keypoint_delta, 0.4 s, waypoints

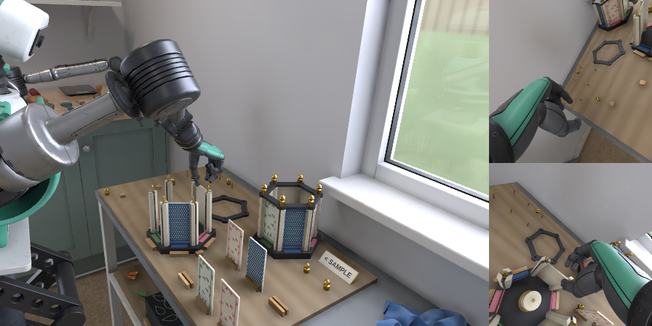R -94 450 964, -4 100 4, 72 0 70, 23, tips 15 28 125, 23 66 125, 6 66 125, -10 40 66, -21 39 60. L -318 400 1304, -1 100 0, -100 -1 0, 20, tips 15 -22 124, 15 -72 125, 6 -43 74, -9 -40 66, -22 -39 59. Base. Camera 637, 2 38 92, 100 -4 0

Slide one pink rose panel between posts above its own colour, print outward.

R544490431507500500502500493t500500500i499501500m500500500r500500501l500500500 L500500500505499499496499499t500499500i500500500m500500500r500500500l500500500 B500500500
